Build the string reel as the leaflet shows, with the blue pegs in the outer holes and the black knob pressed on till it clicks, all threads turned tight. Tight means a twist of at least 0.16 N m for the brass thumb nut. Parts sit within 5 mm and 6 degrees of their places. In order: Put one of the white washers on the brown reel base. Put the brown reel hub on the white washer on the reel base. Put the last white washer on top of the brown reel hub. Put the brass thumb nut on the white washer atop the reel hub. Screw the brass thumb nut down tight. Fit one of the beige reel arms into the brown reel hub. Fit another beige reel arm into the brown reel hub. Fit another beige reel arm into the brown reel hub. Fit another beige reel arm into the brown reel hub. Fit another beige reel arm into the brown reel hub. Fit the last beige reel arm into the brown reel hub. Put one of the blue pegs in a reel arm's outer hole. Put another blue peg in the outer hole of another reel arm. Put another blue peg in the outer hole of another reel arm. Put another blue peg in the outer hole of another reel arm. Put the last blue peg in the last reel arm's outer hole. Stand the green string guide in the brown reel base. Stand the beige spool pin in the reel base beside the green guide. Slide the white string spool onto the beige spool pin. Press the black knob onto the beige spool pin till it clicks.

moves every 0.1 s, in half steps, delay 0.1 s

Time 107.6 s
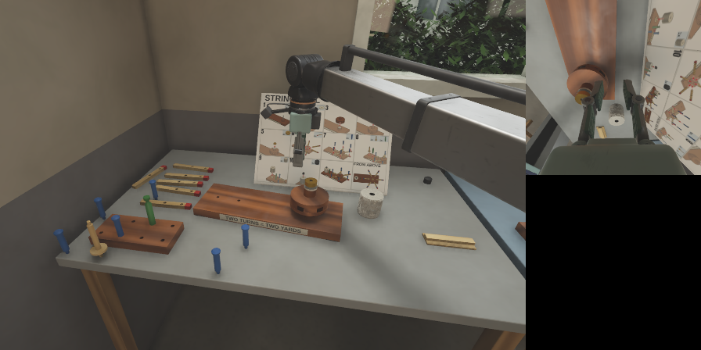C530 R519584429500600500523500597033e531529407

B575498500
B574499500
B573499500
B570498500
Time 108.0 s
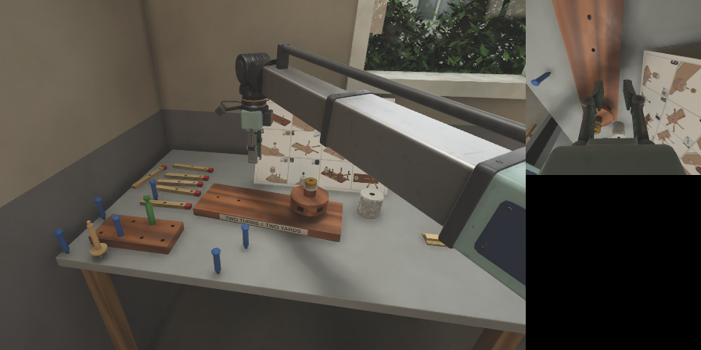C530 R489584435500600500524500597033e500529413

B567498500
B563499500
B558499500
B552499500
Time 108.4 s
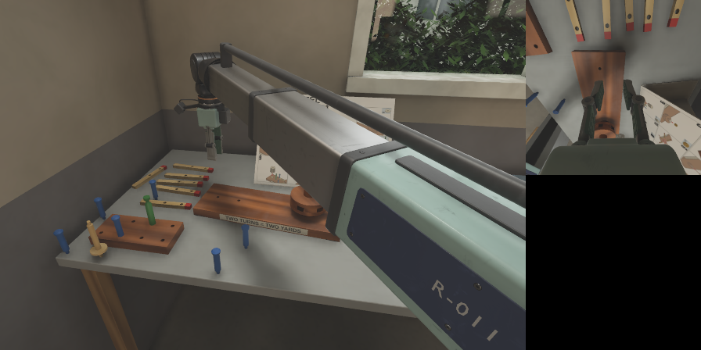C530 R461584440500600500524500597033e473529418

B545499500
B538499500
B530499499
B522500499
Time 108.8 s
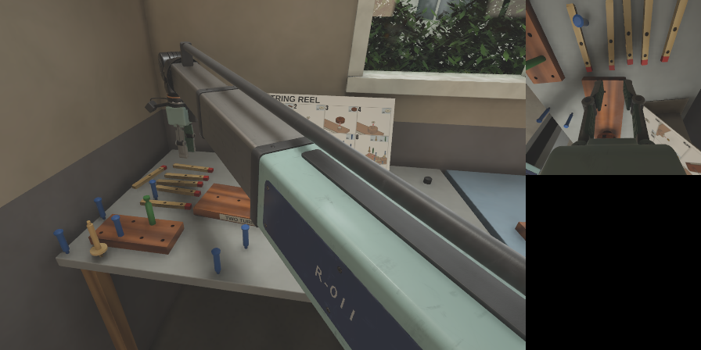C530 R442584443500600500524500597033e454529421

B514500500
hold
hold
hold
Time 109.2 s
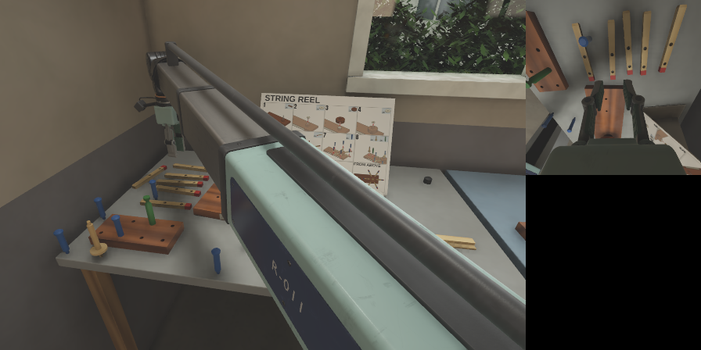C530 R436584444500600500524500597033e447529422

hold
hold
hold
R499514499
R497532500
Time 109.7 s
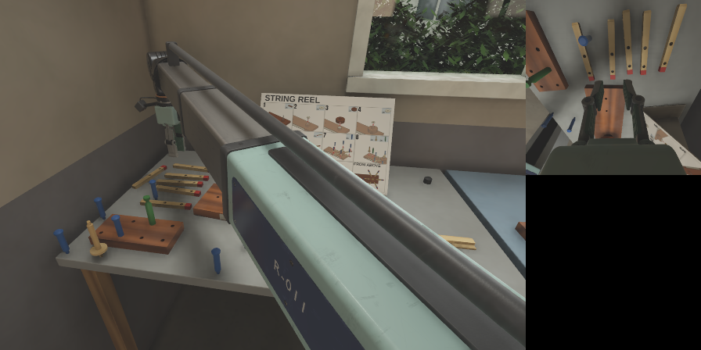C530 R436584444500600500524500597033e447529422

R493566499
R490592499
R487608499
R490606499500502500500
